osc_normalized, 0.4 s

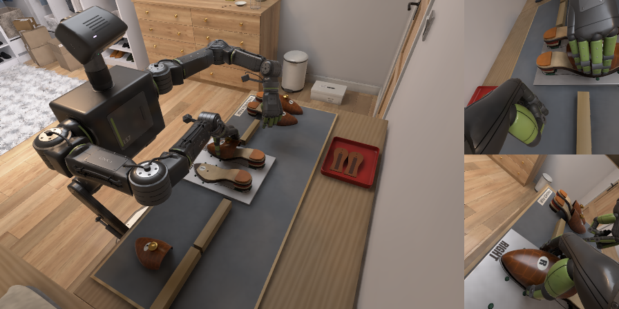R 322 199 64, -2 0 -100, -4 100 0, 73, tips 15 5 125, 21 93 128, 4 94 125, -13 93 121, -27 93 108. L 429 356 90, -14 1 -99, -57 82 9, 0, tips 21 -44 81, 17 -48 125, 6 -43 74, -10 -40 67, -22 -39 60. Base. Camera 757 -474 775, -37 62 -69, 88 47 -5

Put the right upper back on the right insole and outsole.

[-0.009, 0.011, -0.046, -0.001, 0.002, -0.014, -0.21, 0.000, 0.000, 0.000, 0.000, 0.000, 0.000, 0.000, 0.000, 0.000, 0.000, 0.000, 0.000, 0.000, 0.000, 0.000, 0.000, 0.000, 0.000, 0.000, 0.000, 0.000, 1.00, 0.000, 0.000, 0.000, 0.000, 0.000, 0.000, 0.000, 0.000, 0.000, 0.000, 0.000, 0.000, 0.000, 0.000, 0.000, 0.000, 0.000, 0.000]
